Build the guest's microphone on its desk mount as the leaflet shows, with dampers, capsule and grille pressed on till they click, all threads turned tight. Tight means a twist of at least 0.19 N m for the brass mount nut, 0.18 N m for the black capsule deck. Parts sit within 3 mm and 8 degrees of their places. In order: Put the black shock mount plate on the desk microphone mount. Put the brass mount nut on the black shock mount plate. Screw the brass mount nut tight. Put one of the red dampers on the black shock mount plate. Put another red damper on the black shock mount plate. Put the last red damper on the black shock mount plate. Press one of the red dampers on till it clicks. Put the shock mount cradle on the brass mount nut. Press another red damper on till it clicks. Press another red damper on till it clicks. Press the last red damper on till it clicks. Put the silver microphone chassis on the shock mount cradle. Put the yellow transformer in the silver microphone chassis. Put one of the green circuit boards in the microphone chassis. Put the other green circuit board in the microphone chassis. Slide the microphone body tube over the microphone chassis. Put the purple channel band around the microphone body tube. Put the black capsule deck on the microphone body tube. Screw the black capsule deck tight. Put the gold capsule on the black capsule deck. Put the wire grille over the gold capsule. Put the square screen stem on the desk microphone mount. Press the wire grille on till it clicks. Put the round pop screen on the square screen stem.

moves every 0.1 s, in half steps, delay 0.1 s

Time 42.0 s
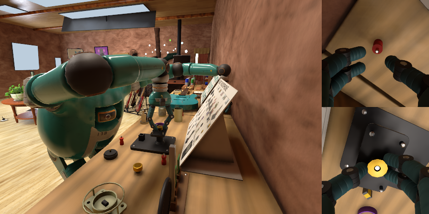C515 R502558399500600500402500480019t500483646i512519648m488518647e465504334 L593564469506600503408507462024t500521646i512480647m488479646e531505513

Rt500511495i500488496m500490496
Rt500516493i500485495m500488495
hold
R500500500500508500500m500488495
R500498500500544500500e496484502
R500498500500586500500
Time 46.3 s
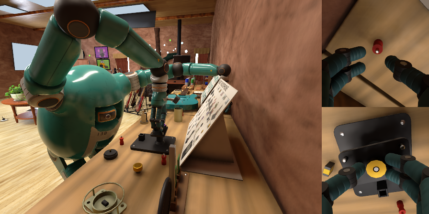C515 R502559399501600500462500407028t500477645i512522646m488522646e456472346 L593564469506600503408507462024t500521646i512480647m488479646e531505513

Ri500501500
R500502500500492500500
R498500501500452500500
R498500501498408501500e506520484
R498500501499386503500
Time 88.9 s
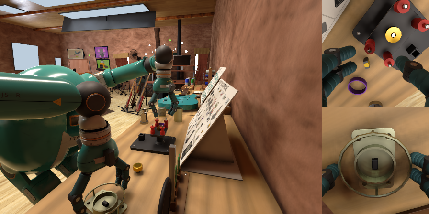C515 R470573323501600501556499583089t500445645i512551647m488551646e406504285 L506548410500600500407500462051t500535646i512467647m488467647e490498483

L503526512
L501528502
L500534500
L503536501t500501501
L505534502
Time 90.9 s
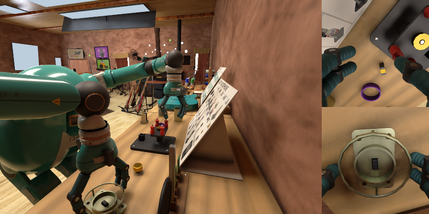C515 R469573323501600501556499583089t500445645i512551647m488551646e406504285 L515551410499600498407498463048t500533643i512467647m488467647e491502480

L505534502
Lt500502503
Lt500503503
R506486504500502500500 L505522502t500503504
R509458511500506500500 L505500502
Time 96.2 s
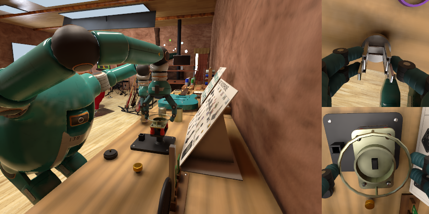C515 R502548399500600501597500477092t500444645i512552647m488553646e457490338 L479558462500600501489501401031t500525645i512477646m488477646e465498533

R501470497t500496500i500504500m500504500 L528430414500504500500
R504446489t500506500i500496500m500495500 L529430407500504500500
R510444458502502499500t500516500i500488500m500487500e480476480 L531430406500504500500
R517460425t500515500i500488500e476484460 L531430406500506500500e540466402
R523492398499500498500i500488500m500487500 L531432406500506500500e531464401
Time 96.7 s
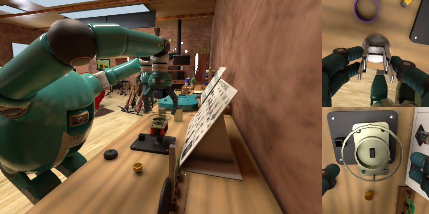C515 R503539395500600501597500477086t500447646i512550647m488550646e455486337 L486541442500600501485501401031t500525645i512477646m488477646e478492514

R526518389498500496500t500504500i500488500m500488500 L531434406500504500500e522464401
R529534385498502496500i500488500m500488500 L533448401500504500500
R529538385497502497500t500505500i500488500m500488500 L535464395499506498500
R529536385497502497500t500510500i500488500m500488500 L535490391499506498500
R526534390498502496500t500512500i500488500m500488500 L533512396499506498500
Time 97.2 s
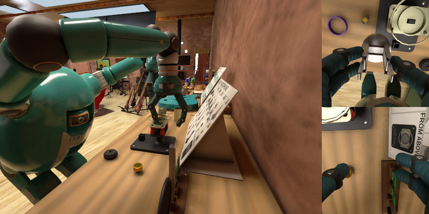C515 R511544363503600500597497476055t500459646i512531647m488530646e448492318 L496525412499600502479502402031t500525645i512477646m488477646e485484480

R522528410498502496500t500512500i500488500m500488500e481516467 L526536425
R516520432t500512500i500493500m500490500 L517548458
R509510466t500512500i500494500m500495500 L507534486
R504502489499500498500t500512500i500496500m500497500
Rt500503499i500495499m500497499
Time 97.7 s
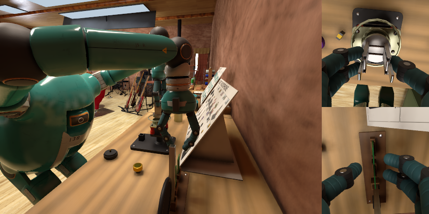C515 R516550345505600499597495475023t500477646i512518647m488516646e446495313 L501533398500600502477502403031t500525645i512477646m488477646e487488469

Rt500503500i500498500m500499500
Rt500502499i500498499m500499500
Rt500506499i500497499m500497500
Rt500501500i500499500m500499500 L501506502
Rt500503499i500497499m500498499 L503514501501496502500
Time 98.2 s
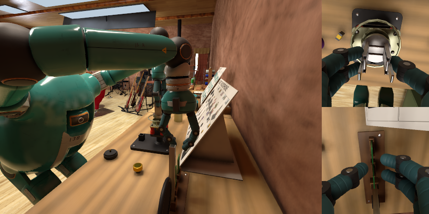C515 R516550345506600499597494474015t500483645i512514646m488515646e446495313 L501533398500600501477501403031t500525645i512477646m488477646e487488469

Rt500500501i500502501m500502501 L503518501
L502520499501498502500
Rm500502501 L500520500
L500520500
L500514500
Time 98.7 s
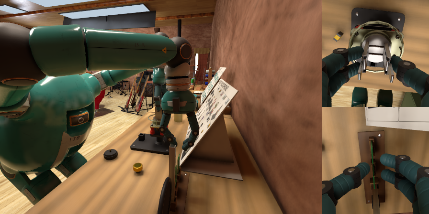C515 R516550345506600499597494475014t500484646i512515647m488515647e446495313 L501538399499600502479502402031t500525645i512477646m488477646e488491470

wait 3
L500500500t500496499i500503499m500503499
Lt500499500i500501500m500501500
Lt500502500i500498500m500498500
Lt500503500i500497500m500497500
Lt500504500i500496500m500496500
Lt500505500i500494500m500495500
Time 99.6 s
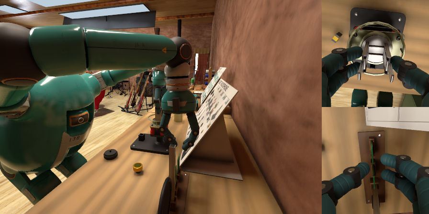C515 R516550345506600499597494475014t500484646i512515647m488515647e446495313 L501540399499600502479502402036t500528645i512475646m488474646e488492470

Lt500503500
Lm500497500
Li500498500
hold
L500484500
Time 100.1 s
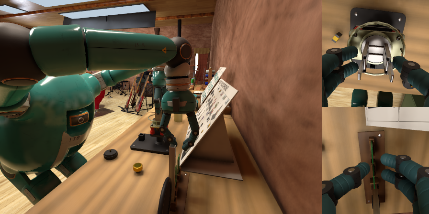C515 R516550345506600499597494474014t500484646i512515647m488515647e446495313 L501540399499600502479502402045t500531645i512469647m488470646e488492470

L500456500
L499434503500492500500e484462494
L499426507499480498500
L501438517499456498500t500492500i500508500m500508500
R500502500 L504464529497426497500t500498500i500501500m500501500
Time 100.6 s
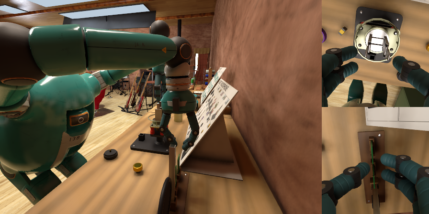C515 R516549345506600499597494474014t500484646i512515647m488515647e446495313 L501526400499600501490501401045t500531645i512469647m488470646e486485469

L505484537497406497500t500495499i500504499m500503500
L504492540495400498500t500495500i500505500m500504500
L502504539494400501500t500496500i500505500e489484550
L503518538494398501500t500496500
L503538538494398501500t500497500i500504500m500504500
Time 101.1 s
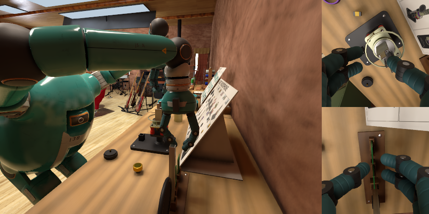C515 R516550345505600499597494475014t500484646i512515647m488515647e446495313 L502524410502600497576497435029t500523645i512477646m488477646e482480483

L503558538494398501500t500499500i500501500m500501500
L504582540493398503500t500496499i500503499m500503499
L504602540491400504500t500500501i500501500m500500501e501522552
L503612538492402506500t500497499i500503499m500502499e502526545
L503610536492406506500t500500501i500501501m500501501e503528538
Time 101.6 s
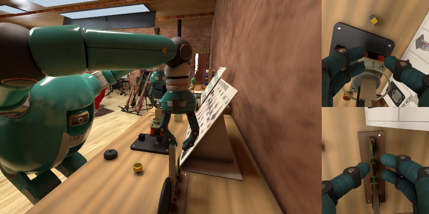C515 R516550345506600499597494474014t500484646i512515647m488515647e445495313 L503544419504600493599497513024t500521645i512480646m488479646e482483494

L502594530493420505500t500498500i500501500m500502500e503526531
L501568523494440502500t500501501i500500501
L502542514496462502500
L500518504t500501500
L500504500500496500500
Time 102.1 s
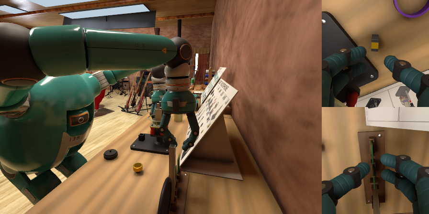C515 R516550345506600499597494475014t500484646i512515647m488515647e446495313 L503563425505599491577502564023t500520646i512480647m488481646e482489501

hold
hold
L498522501
L496542502
L496550502501502502500
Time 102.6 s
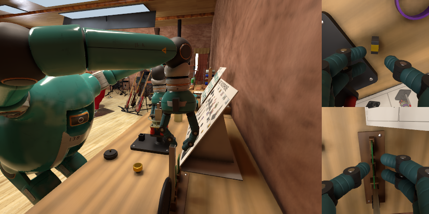C515 R516550345506600499597494474014t500484646i512515647m488515647e446495313 L503566426506599491577502564023t500521645i512480647m488481646e483490501

L498542501t500496500i500505500m500504500
L500526500t500495500i500506500
L498510501t500495500i500506500m500504500
Lt500495500i500506500m500505500
L500500500t500495500i500505500
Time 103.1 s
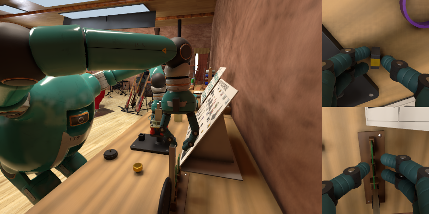C515 R516550345506600499597494475014t500484646i512515647m488515647e446495313 L502574426505599491577502564013t500516645i512486647m488484646e485494500

Lt500495500m500505500
Lt500499499i500502499m500501500
Lt500496498i500505498m500503499
L500496500t500493496i500507496m500505497
L497470497499502498500t500491496i500507497m500506497
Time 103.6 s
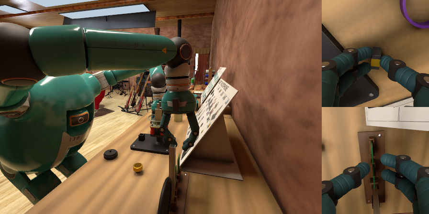C515 R516550345506600499597494474014t500484646i512515647m488515647e446495313 L502573426505599491577502564008t500513645i512489647m488487646e485494500

L493438494498506496500e485466505
L481412486499516492500i500507498
L469400479499526487500
L463394475499530483500
L462394473501532482500
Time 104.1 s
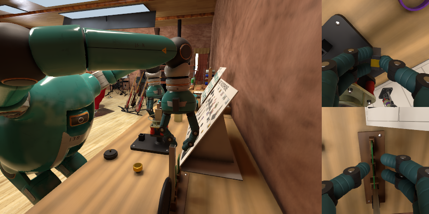C515 R516550345506600499597494474014t500484646i512515647m488515647e446495313 L498554422511599489585496552007t500513645i512489647m488488646e481485501

L461394471501534482500
L464396468502538480500
L484406453504550470500e492470466
L503422436510560463500e508488448
L525458426513564459500e520506437
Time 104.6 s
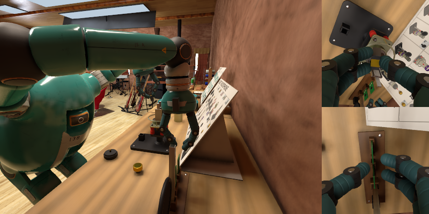C515 R516550345506600499597494475014t500484646i512515647m488515647e446495313 L491527412528595484595474516007t500513645i512489647m488488646e476475497

L538496427514560461500
L529532452510538474500
L514550481503516488500
L503538497500504496500
L500514500
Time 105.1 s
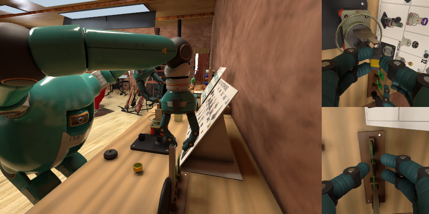C515 R516550345506600499597494475014t500484646i512515647m488515647e446495313 L498530399543588480586453479007t500513645i512489647m488488646e481478485

L500502500
hold
R500504500 L501502502
R499522503 L499506503502496504500
R495542504 L499512503505492507500
R496548502 L500522500
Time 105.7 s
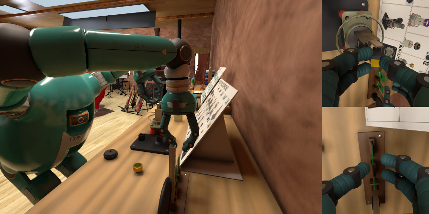C515 R516553346506600499597494474014t500484646i512515647m488515647e446497312 L497532400542589481587454481007t500513645i512489647m488488646e482479484

R498540501t500505500i500495500m500495500 L500530500
R500526500m500494500 L500534500
R500510500t500506500i500494500 L498534501
Rt500506500i500494500m500494500 L500534500
Rt500505500i500494500m500494500 L500532500
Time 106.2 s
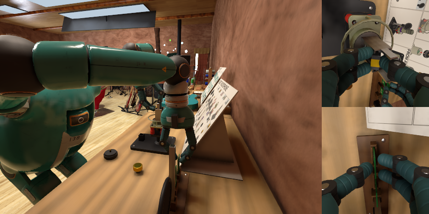C515 R516560346506600499597494474003t500490646i512510647m488510647e446499311 L497540400542589483588456482007t500513645i512489647m488488646e484483483

Rt500502499i500498499m500498499 L502528499e502504495
Rt500504498i500497498m500497498 L502520499e500502496
Rt500508496i500495497m500495497 L502510499
Rt500509496i500494497m500494497
Ri500494497m500493497
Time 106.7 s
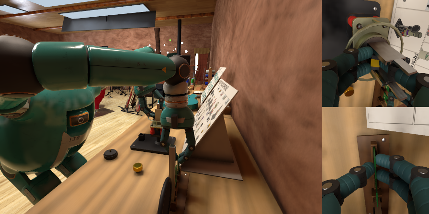C515 R515560346506600499597494474000t500492645i512507646m488507647e446499311 L498545400542589483588456482007t500513645i512489647m488488646e485484483

hold
hold
Ri500494498 L500498500t500496498i500504498m500503499
L501498497503498501500t500501500i500501500m500501500
L505498496511498506500t500502500i500498500m500498500
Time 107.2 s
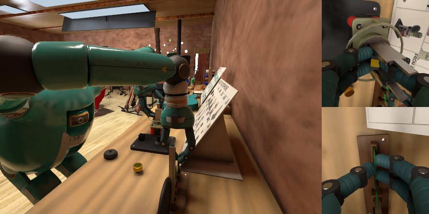C515 R515560346506600499597494474000t500492645i512507646m488507646e446499311 L498545400542589483588456482008t500513645i512489647m488488646e485484482

L508498494519498514500t500501500i500499500m500499500
R500502500 L511498495517500523500t500501500i500498500m500498500
L511500495511500530500t500500499i500500499
L514502496508500534500t500509500i500489499m500490500
L513504494508500534500i500488499m500488500
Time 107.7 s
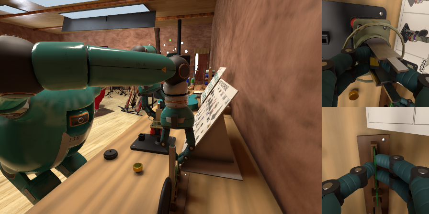C515 R515560346506600499597494474000t500492645i512507646m488507646e446499311 L499545399524597495594476478013t500515645i512485647m488484646e486486475

L509506490508500534500t500508501i500488499m500488500
L503504486506500530500i500496500m500496500
L500502485504500518500i500501500m500501500
L498500486m500503500
L500498489
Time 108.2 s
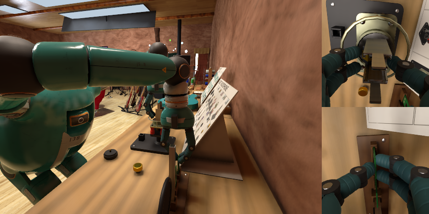C515 R515560346506600499597494474000t500492645i512507646m488507646e446499311 L501546396500600500597500477033t500524645i512474646m488474646e488490469

L506498493
L509498496
L508500499
hold
L500498500i500503500
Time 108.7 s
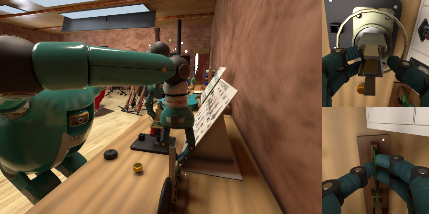C515 R515560346506600499597494474000t500492645i512507646m488507646e446499311 L502545395500600500597500477032t500524646i512474647m488476646e488490467

L498492501
L494482501i500504500
L489466500
L487452499i500501500
L484440498i500499500
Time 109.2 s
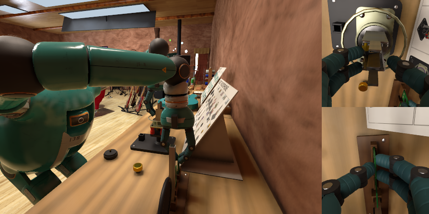C515 R515560346506600499597494474000t500492645i512507646m488507646e446499311 L500541395500600500597500477030t500524646i512478647m488476646e487489467

L479436496e482462493
L476442495
L477456497
L484476498
hold
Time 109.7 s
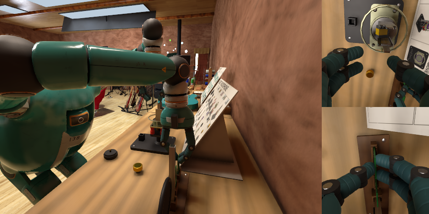C515 R515560346506600499597494474000t500492645i512507646m488507646e446499311 L495526394500600500597500477030t500524646i512477647m488476646e483480466

hold
hold
L514502511502500504500t500504500i500496500m500497500
L527502521502502506500
L530504524501502506500i500497500
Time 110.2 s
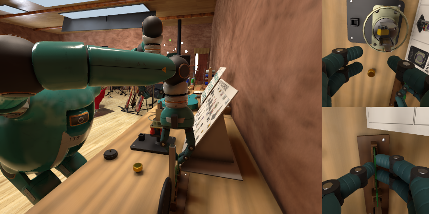C515 R515560346506600499597494474000t500492645i512507646m488507646e446499311 L497526396498600501597502477035t500527646i512474647m488474646e483481467

L524504520501502506500
L515502513
hold
hold
hold
hold
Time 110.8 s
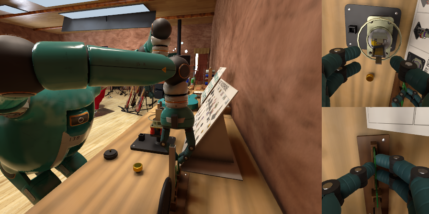C515 R515560346506600499597494474000t500492645i512507646m488507646e446499311 L500526399495600501597505476038t500528646i512473647m488473647e484482469

L500502500
L500520500
L500540500
L500550500
L500550500
L500550500
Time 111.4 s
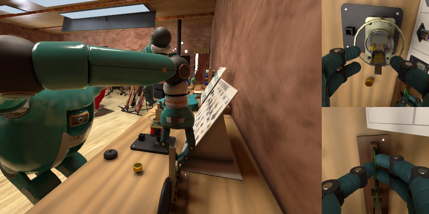C515 R515560346506600499597494474000t500492645i512507646m488507646e446499311 L500536399495600501597505476038t500528646i512473647m488473647e486487470

L500550500
L500544500
Rm500494498 L500534500
L500526500
L500520500
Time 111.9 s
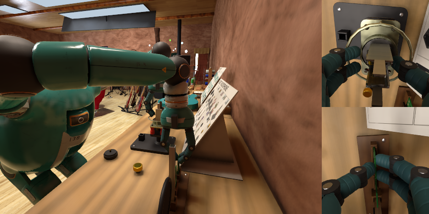C515 R515560346506600499597494474000t500492645i512507646m488507646e446499311 L500546399495600501597505476038t500528646i512473647m488473647e488491471

hold
hold
L500502500t500496500i500505500m500504500
Lt500495500m500505500
Li500506500
